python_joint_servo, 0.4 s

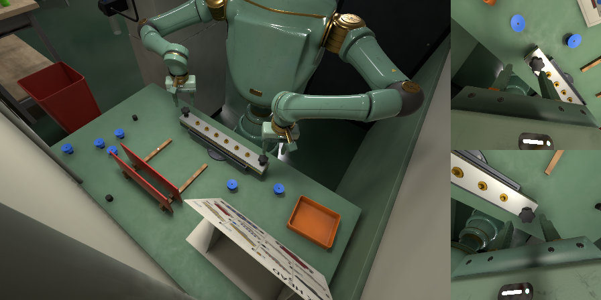R joints 61 55 -64 127 116 -122 -105, 365 -229 1006, 0 1 -100, 55 -84 -1, 54. L joints 92 45 -97 114 -125 100 63, 419 187 1019, 0 0 -100, 42 -91 0, 54. Torso joints 398. Base. Camera 910 245 1657, -52 -26 -81, -48 88 2
right.servo_j([1.063, 0.956, -1.116, 2.209, 2.017, -2.128, -1.835])
right.gripper.move(0.054)
left.servo_j([1.613, 0.789, -1.695, 1.984, -2.190, 1.737, 1.107])
left.gripper.move(0.054)
torso.move(0.398)
base.move(0.000, 0.000, 0.000)

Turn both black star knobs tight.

right.servo_j([0.986, 0.934, -1.064, 2.206, 1.980, -2.165, -2.113])
left.servo_j([1.525, 0.763, -1.598, 1.956, -2.267, 1.809, 1.705])
